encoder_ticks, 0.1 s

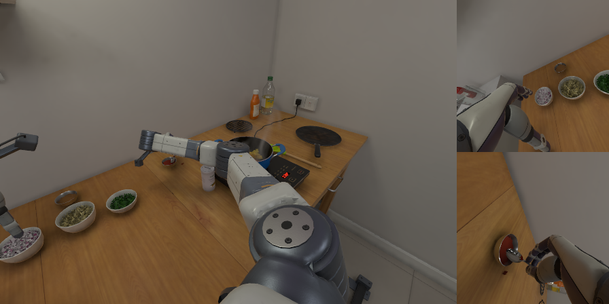R joints 66 51 -65 60 19 -76 27, 645 -624 866, -28 -62 -73, 89 -46 5, 2, tips 15 39 125, 24 56 125, 6 55 126, -10 42 57, -22 41 52. L joints 84 0 -65 77 43 -98 63, 619 -83 1012, 0 0 -100, -100 0 0, 96, tips 15 12 123, 21 -106 124, 4 -106 125, -13 -107 122, -28 -104 102. Torso joints 611. Base. Head -63 33. Camera 91 -79 1343, 38 -75 -55, -89 -46 0
2805,2629,1314,2729,2262,1184,2360,2,15,39,125,24,56,125,6,55,126,-10,42,57,-22,41,52,3009,2052,1309,2924,2532,927,2765,96,15,12,123,21,-106,124,4,-106,125,-13,-107,122,-28,-104,102,611,0,0,2048,1332,2424

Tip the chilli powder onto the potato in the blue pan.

2792,2643,1341,2738,2298,1210,2374,0,15,48,122,23,53,124,5,50,123,-11,43,57,-21,41,52,3009,2052,1309,2924,2532,927,2766,96,15,12,123,21,-106,124,4,-106,125,-13,-107,122,-28,-104,102,611,0,0,2048,1333,2424
